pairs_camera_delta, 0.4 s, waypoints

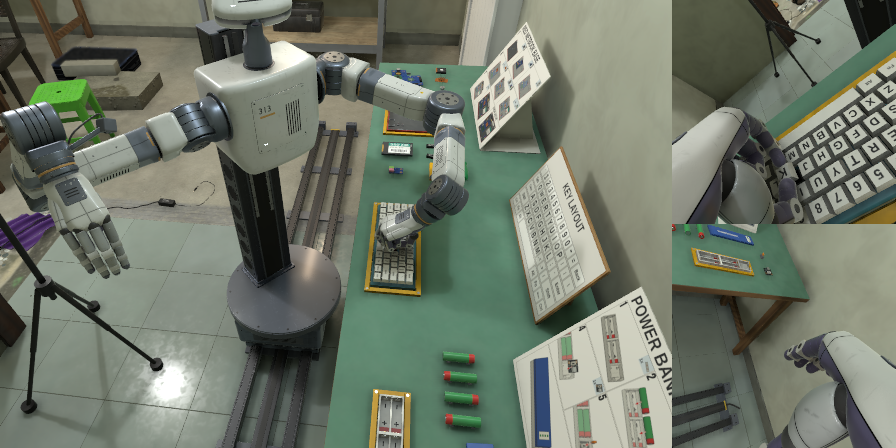R -399 38 831, 2 73 68, 62 53 -58, 96, tips 15 -12 123, 21 106 124, 4 106 125, -13 107 122, -28 104 102. L 148 60 1196, 3 73 68, 99 8 -12, 6, tips 18 -32 107, 18 -60 108, 7 -45 63, -10 -43 56, -22 -42 51. Camera 896, -2 -73 -68

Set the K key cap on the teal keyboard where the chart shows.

R: position x=+0 y=+0 z=+0 | L: position x=+0 y=+4 z=+4 grip=-6 thumb thumb_x=-1 thumb_y=-3 thumb_z=-2 index index_x=+1 index_y=+5 index_z=-2 middle middle_x=+0 middle_y=+1 middle_z=+0 ring ring_x=+0 ring_y=+0 ring_z=+0 little little_x=+1 little_y=+1 little_z=+0
